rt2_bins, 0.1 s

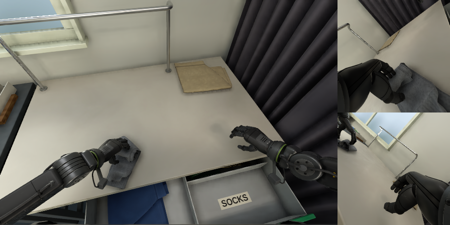R 385 -251 875, 37 29 -88, 69 55 47, 34, tips 13 16 104, 17 63 106, 3 63 105, -10 63 102, -23 64 92. L 358 181 817, 16 -10 -98, -84 51 -19, 48, tips 12 -9 104, 17 -70 105, 3 -70 105, -10 -70 102, -23 -72 92. Base. Head 0 53. Camera 126 -1 1392, 60 0 -80, 0 -100 0

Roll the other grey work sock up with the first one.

0 128 128 128 128 128 128 147 128 128 128 128 128 128 128 128 128 128 128 128 128 128 128 126 129 129 132 135 128 102 128 128 128 128 128 128 128 128 128 128 128 128 128 128 128 128 128 128 128 128
